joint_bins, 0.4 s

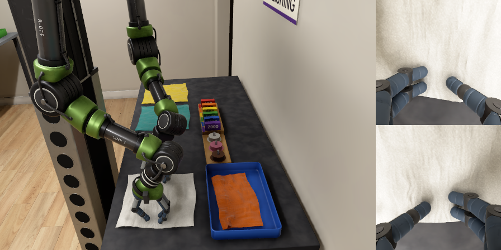R joints 3 -18 85 -9 -104 -14, 233 -246 17, 2 1 -100, 98 19 2, 24, tips 0 -19 144, 12 22 146, -12 23 146. L joints -56 -2 71 36 -86 59, 196 -64 17, 2 0 -100, -98 -19 -2, 24, tips 0 19 144, 12 -23 146, -12 -22 146. Torso joints 837. Base. Camera 511 -878 737, -20 84 -50, 98 21 -5

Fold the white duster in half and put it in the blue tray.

128 127 128 128 129 128 0 128 142 121 128 115 123 128 115 124 126 127 129 129 129 130 0 128 113 121 128 141 123 128 141 124 128 128 128 128
